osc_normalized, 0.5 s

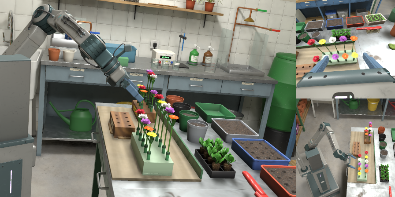R -408 -361 294, -39 -64 -66, -86 52 0, 110. Base. Camera -1358 470 637, 70 -66 -27, -65 -75 13

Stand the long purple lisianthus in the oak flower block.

[-0.074, -0.155, -0.183, -0.037, 0.010, 0.013, -0.21, 0.000, 0.000, 0.000]
